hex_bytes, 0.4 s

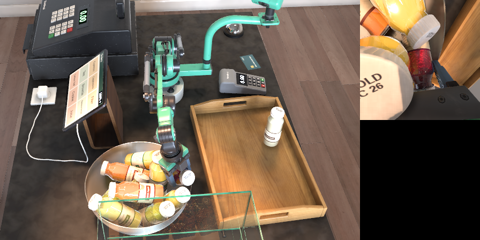R 21 1012 765, 21 98 5, 68 -18 71, 49. Camera 1147, 2 72 69, 100 -2 0

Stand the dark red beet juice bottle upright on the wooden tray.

78484C74788D6DA7D77CB
